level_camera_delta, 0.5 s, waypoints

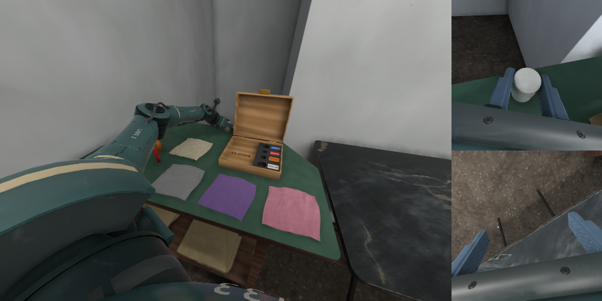R 532 231 -91, 0 100 0, -75 0 66, 110. L 12 377 781, 56 58 59, 73 0 -68, 34. Base. Head 41 35. Camera 412, 0 58 81, 100 0 0

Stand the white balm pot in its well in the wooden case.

L498494498500501500493 B500500500
